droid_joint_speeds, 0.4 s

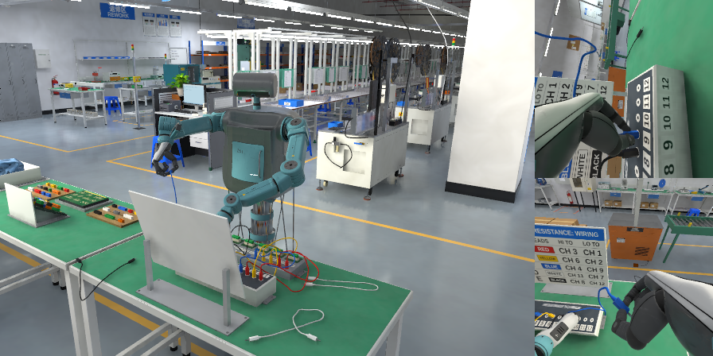R joints 90 12 -68 63 67 -74 80, 627 5 359, -10 58 -80, 91 -26 -31, 0, tips 18 36 106, 19 56 107, 6 45 63. L joints 66 30 -88 67 15 -38 30, 658 227 88, 40 42 -82, -81 58 -9, 0, tips 15 -37 124, 16 -57 125, 7 -45 63. Torso joints 381. Base. Camera 1742 1244 832, -79 -55 -28, -57 82 1

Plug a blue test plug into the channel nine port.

[0.00, 0.00, 0.00, 0.00, 0.00, 0.00, 0.00, 1.00, 0.000, 0.000, 0.000, 0.000, 0.000, 0.000, 0.000, 0.000, 0.000, -0.04, 0.00, 0.01, -0.01, -0.05, 0.01, 0.03, 1.00, -0.007, 0.000, -0.003, 0.000, 0.000, 0.000, 0.000, 0.000, 0.000, -0.001, 0.000, 0.000, 0.000]
